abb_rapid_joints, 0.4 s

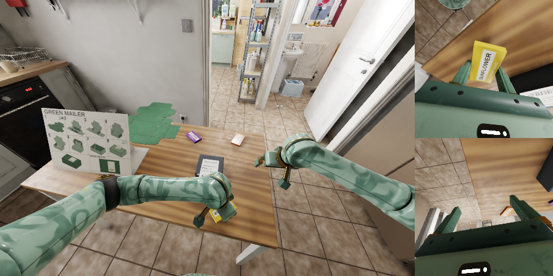R joints 58 47 -62 114 75 -102 91, 514 -220 130, 42 -1 -91, 1 100 0, 110. L joints 56 15 -84 109 74 -104 68, 362 -34 48, 15 -19 -97, 80 60 1, 54. Torso joints 315. Base. Camera 158 7 596, 73 7 -68, 10 -100 0
T_ROB_R: MoveAbsJ [58.1,46.9,-62.5,114.3,74.8,-102.2,91.2], vmax, fine, tool0;
T_ROB_R: g_MoveTo 110.0;
T_ROB_L: MoveAbsJ [56.4,15.1,-83.5,109.3,74.3,-104.0,68.2], vmax, fine, tool0;
T_ROB_L: g_MoveTo 53.9;
Set_torso [314.5];
Set_base [0.0,0.0,0.0];

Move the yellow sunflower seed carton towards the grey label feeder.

T_ROB_R: MoveAbsJ [58.1,46.9,-62.5,114.3,74.8,-102.1,91.2], vmax, fine, tool0;
T_ROB_L: MoveAbsJ [53.2,14.6,-84.4,105.0,68.5,-98.0,62.5], vmax, fine, tool0;
T_ROB_L: g_MoveTo 51.3;
Set_base [-0.1,0.0,0.0];
